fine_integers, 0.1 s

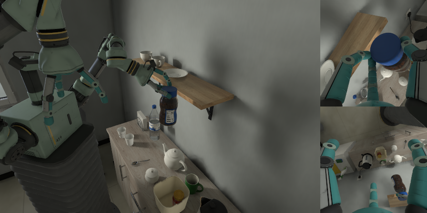R 407 -217 774, 0 0 -100, 0 100 0, 142, tips 0 -82 147, 71 41 147, -71 41 147. L 588 138 684, 81 25 -53, 23 -97 -10, 44, tips 0 67 150, 8 -10 148, -6 -8 147. Camera 737 -566 1008, -22 84 -51, 97 25 0
40687,-21674,77416,-33,-31401,-27,14210,0,-8181,14668,7069,4080,14674,-7069,4079,14675,58801,13769,68430,-25759,-2292,-14054,4390,0,6701,15028,770,-1027,14756,-627,-780,14748

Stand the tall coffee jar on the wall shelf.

40645,-21691,77441,-40,-31417,-27,14210,0,-8180,14669,7068,4079,14675,-7068,4079,14675,58816,15209,74942,-26039,-1578,-14392,2895,0,4509,15198,328,-211,14333,168,783,13980
